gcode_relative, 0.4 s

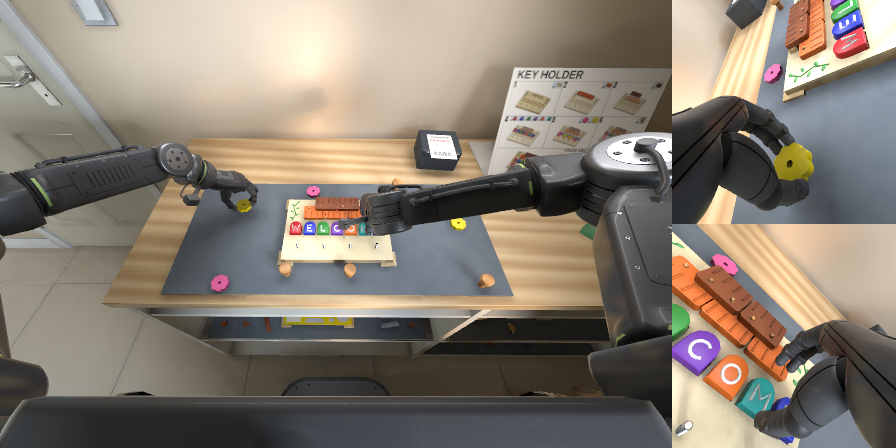R 503 -74 59, 6 0 -100, 100 3 6, 47, tips 13 10 104, 20 69 105, 6 71 105, -9 34 53, -18 34 48. L 562 248 53, 0 1 -100, -52 86 1, 32, tips 13 -17 104, 20 -62 105, 5 -62 105, -8 -34 50, -17 -33 45. Base. Head 0 54. Camera 128 2 565, 59 0 -81, 0 -100 0

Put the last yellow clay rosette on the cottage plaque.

T1 G91 G1 X8.7 Y-93.1 Z0.9 A-0.1 B3.2 C20.9 S44.3
T1 M100 (index) 0.0 -0.5 -1.0
T1 M100 (middle) 0.1 -2.0 0.1
T1 M100 (ring) 0.1 -0.2 2.7
T1 M100 (little) 0.3 -0.8 1.0
T2 G91 G1 X-50.5 Y-94.7 Z8.6 A-0.1 B-0.2 C5.7 S17.1
T2 M100 (ring) -0.9 0.1 -1.9
T2 M100 (little) -0.5 -1.2 -2.3
